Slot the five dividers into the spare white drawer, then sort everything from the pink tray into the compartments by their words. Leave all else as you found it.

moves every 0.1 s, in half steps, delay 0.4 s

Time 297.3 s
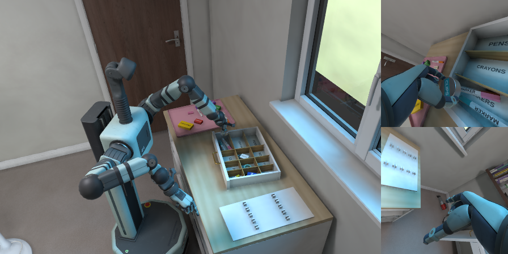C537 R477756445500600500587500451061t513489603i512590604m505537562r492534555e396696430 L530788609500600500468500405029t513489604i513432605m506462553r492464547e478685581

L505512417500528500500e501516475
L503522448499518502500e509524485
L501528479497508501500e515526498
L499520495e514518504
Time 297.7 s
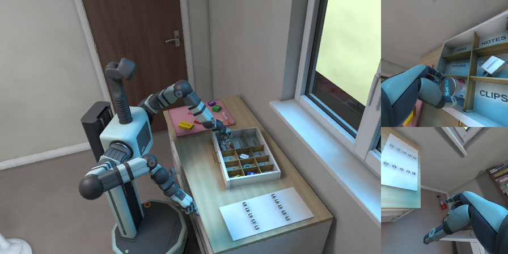C537 R477756444500600500587500451061t513489603i512590604m505537562r492534555e396696430 L532788585500600500444500417029t513489604i513432605m506462553r492464547e475686571

Le508508502
L498498503501500498500
L498498503
hold
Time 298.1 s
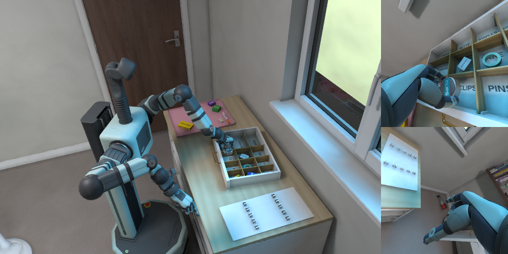C537 R477756444500600500587500451061t513489603i512590604m505537562r492534555e396696430 L532793575499600500435499424029t513489604i513432605m506462553r492464547e477690569

hold
hold
hold
hold
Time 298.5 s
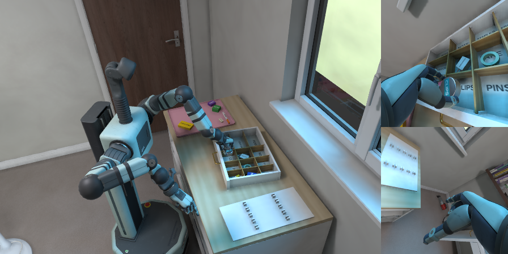C537 R477756444500600500587500451061t513489603i512590604m505537562r492534555e396696430 L532794575500600500435500424029t513489604i513432605m506462553r492464547e477690569

L500498504
L499498506
hold
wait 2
L501510498499500502500
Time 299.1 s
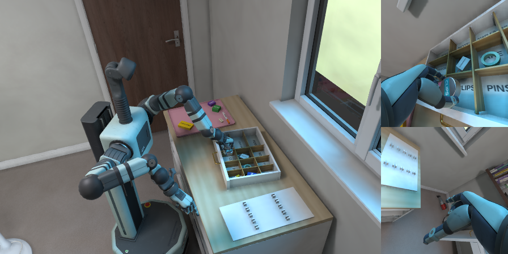C537 R477756445500600500587500451061t513489603i512590604m505537562r492534555e396696430 L533794576500600500435500424029t513489604i513432605m506462553r492464547e477690569

L502522497
L501534498
L499540502
L499542502
L497540501
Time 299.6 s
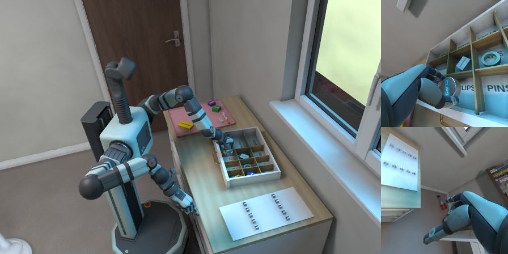C537 R477756445500600500587500451061t513489603i512590604m505537562r492534555e396696430 L533795575499600500435499424029t513489604i513432605m506462553r492464547e478692569

L497536501
L498532503
L498524503
L499518502t500491499i500509499
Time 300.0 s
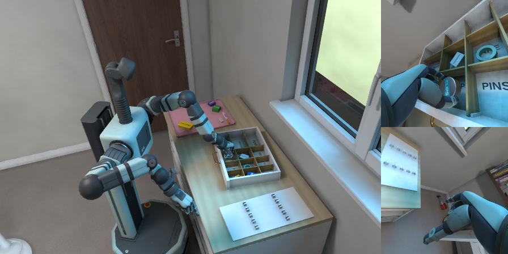C537 R477756445500600500587500451061t513489603i512590604m505537562r492534555e396696430 L533804575499600500435499424029t513489604i513432605m506462553r492464547e481699567

L499510502t500497500i500503500
L499504502t500501500i500499500
hold
Lt500501500i500499500
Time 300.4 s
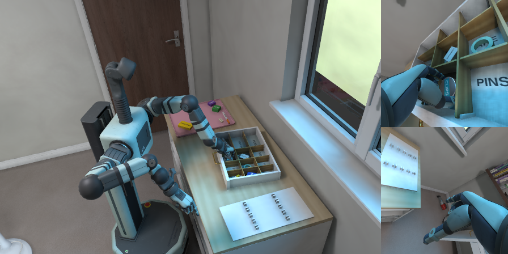C537 R477756445500600500587500451061t513489603i512590604m505537562r492534555e396696430 L533811575499600500435499424029t513489604i513432605m506462553r492464547e483704567

Li500499500
Lt500503500i500497500
Lt500505500i500495500m500501503r500501502
Lt500504500i500496500m500501506r500501504
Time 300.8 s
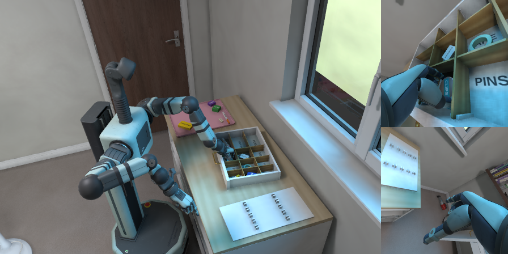C537 R477756445500600500587500451061t513489603i512590604m505537562r492534555e396696430 L533812575499600500435499424032t512491604i513431605m506462553r492464547e483705567

Li500498500m500501506r500501505
Lm500500505r500501505
Lm500500504r500501504
Lr500500503
Lr500500502
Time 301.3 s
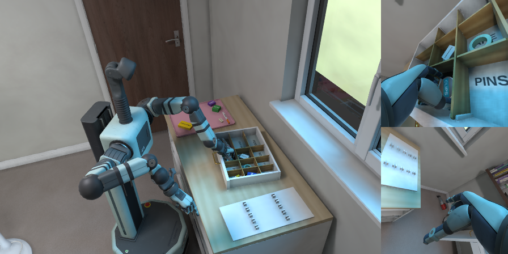C537 R477756445500600500587500451061t513489603i512590604m505537562r492534555e396696430 L533812575499600500435499424038t512495604i513426606m506463557r492466550e483705567

hold
L499496502
L499486502
L498470503
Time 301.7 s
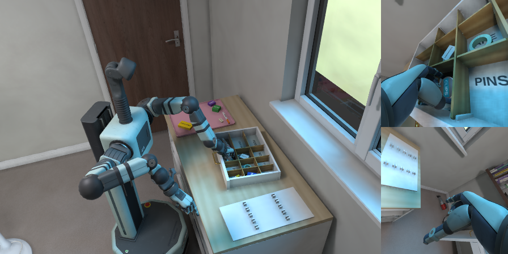C537 R477756445500600500587500451061t513489603i512590604m505537562r492534555e396696430 L533812575499600500435499424038t512496604i513426605m506464562r492466555e483705567

L498448503
L498430503t500502500i500498500
L499416513t500504500i500495500
L501412529
L505440561500498500500
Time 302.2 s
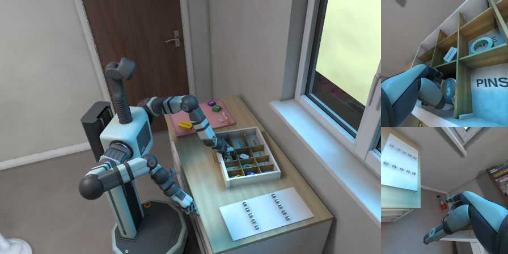C537 R477756445500600500587500451061t513489603i512590604m505537562r492534555e396696430 L533807575499600500435499424038t512496604i513426605m506464562r492466555e481699568

L507474590500496500500
L510494604500496500500
L511498607500496500500
L508500607500496500500
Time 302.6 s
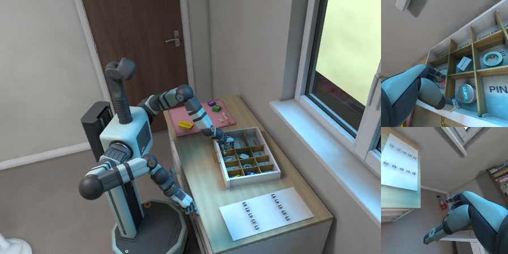C537 R477756444500600500587500451061t513489603i512590604m505537562r492534555e396696430 L534790579500600500435500424044t512499604i513422606m506464562r492466555e476686574

L507498605500496500500
L507498605500496500500
L508498607501494498500
L505500608501494498500
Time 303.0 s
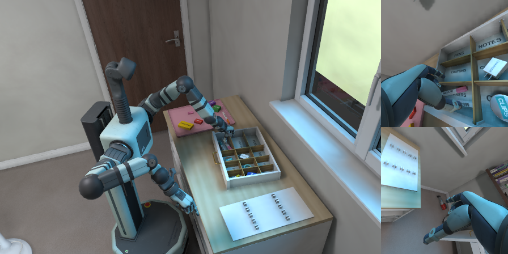C537 R477756445500600500587500451061t513489603i512590604m505537562r492534555e396696430 L536788602499600500437499422044t512499604i513421606m506464562r492466555e479684588

L502500606
L497498606500496500500
L496496605500494500500
L493498605
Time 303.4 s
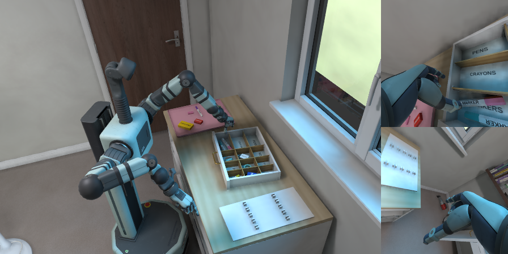C537 R477756445500600500587500451061t513489603i512590604m505537562r492534555e396696430 L537788625499600500440499420044t512499604i513421606m506464562r492466555e481684601

L489500605501496498500
L487498604501494498500
L483498602
L481498603500496500500
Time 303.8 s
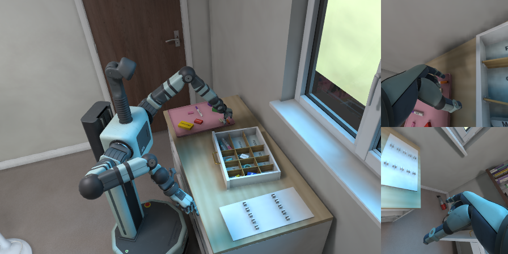C537 R477756445500600500587500451061t513489603i512590604m505537562r492534555e396696430 L537788648499600499443499418044t512499604i513421606m506464562r492466555e480686615

L478498603501494498500
L474498601501494498500
L474498601500496500500
L474498601500496500500
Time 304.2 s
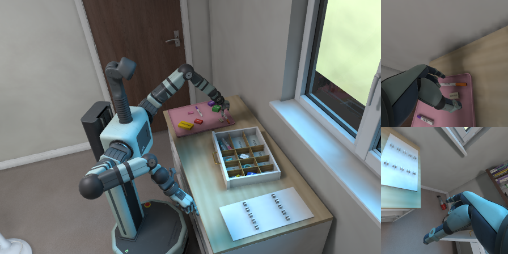C537 R477756445500600500587500451061t513489603i512590604m505537562r492534555e396696430 L534788671499600500446499416044t512499604i513421606m506464562r492466555e478689628

L473500600501496498500
L473502596501496498500
L478506584500496500500
L485516552
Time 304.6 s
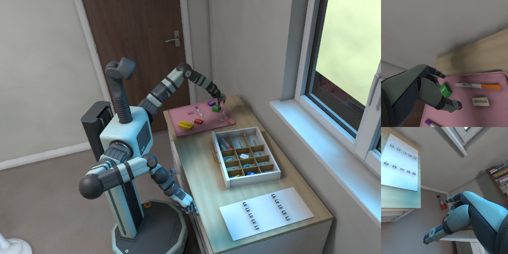C537 R477756445500600500587500451061t513489603i512590604m505537562r492534555e396696430 L529788694500600499449499414045t512499604i513421606m506464562r492466555e474695640

L492524521
L497516505503498499500
hold
hold
